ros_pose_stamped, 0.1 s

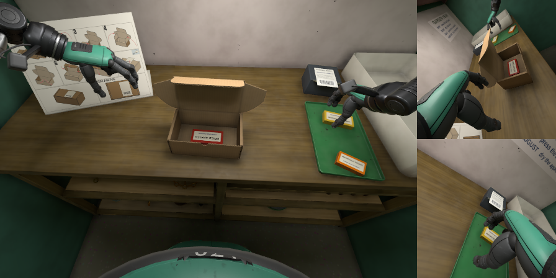R 523 -360 120, 11 5 -99, 98 -19 10, 68, tips 15 5 125, 24 88 125, 7 88 125, -10 40 66, -21 39 60. L 509 282 202, 7 -17 -98, -30 94 -18, 80, tips 15 1 125, 24 -94 126, 6 -94 126, -10 -40 66, -21 -39 59. Base. Head 3 50. Camera 107 4 540, 58 4 -82, 6 -100 0
right_pose: {position: {x: 0.5226, y: -0.3596, z: 0.1204}, orientation: {x: 0.768, y: 0.638, z: 0.058, w: 0.015}}
right_gripper: {position: 0.0677}
right_thumb: {thumb_x: 0.0150, thumb_y: 0.0055, thumb_z: 0.1246}
right_index: {index_x: 0.0237, index_y: 0.0881, index_z: 0.1254}
right_middle: {middle_x: 0.0067, middle_y: 0.0884, middle_z: 0.1254}
right_ring: {ring_x: -0.0098, ring_y: 0.0404, ring_z: 0.0661}
right_little: {little_x: -0.0215, little_y: 0.0395, little_z: 0.0596}
left_pose: {position: {x: 0.5088, y: 0.2818, z: 0.2022}, orientation: {x: -0.157, y: 0.984, z: -0.088, w: 0.020}}
left_gripper: {position: 0.0798}
left_thumb: {thumb_x: 0.0148, thumb_y: 0.0009, thumb_z: 0.1248}
left_index: {index_x: 0.0236, index_y: -0.0940, index_z: 0.1256}
left_middle: {middle_x: 0.0063, middle_y: -0.0938, middle_z: 0.1256}
left_ring: {ring_x: -0.0098, ring_y: -0.0402, ring_z: 0.0659}
left_little: {little_x: -0.0215, little_y: -0.0394, little_z: 0.0592}
base: {forward: 0.0000, left: 0.0000, turn_left: 0.000}
head: {pan: 0.056, tilt: 0.879}

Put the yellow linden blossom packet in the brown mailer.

right_pose: {position: {x: 0.5639, y: -0.4147, z: 0.1121}, orientation: {x: 0.787, y: 0.614, z: 0.055, w: 0.020}}
right_gripper: {position: 0.0680}
right_thumb: {thumb_x: 0.0151, thumb_y: 0.0048, thumb_z: 0.1246}
right_index: {index_x: 0.0237, index_y: 0.0886, index_z: 0.1254}
right_middle: {middle_x: 0.0066, middle_y: 0.0885, middle_z: 0.1254}
right_ring: {ring_x: -0.0098, ring_y: 0.0406, ring_z: 0.0653}
right_little: {little_x: -0.0209, little_y: 0.0395, little_z: 0.0589}
left_pose: {position: {x: 0.5091, y: 0.2819, z: 0.2020}, orientation: {x: -0.157, y: 0.984, z: -0.088, w: 0.019}}
left_gripper: {position: 0.0797}
left_thumb: {thumb_x: 0.0149, thumb_y: 0.0008, thumb_z: 0.1248}
left_index: {index_x: 0.0236, index_y: -0.0939, index_z: 0.1255}
left_middle: {middle_x: 0.0063, middle_y: -0.0939, middle_z: 0.1257}
left_ring: {ring_x: -0.0099, ring_y: -0.0403, ring_z: 0.0661}
left_little: {little_x: -0.0210, little_y: -0.0395, little_z: 0.0594}
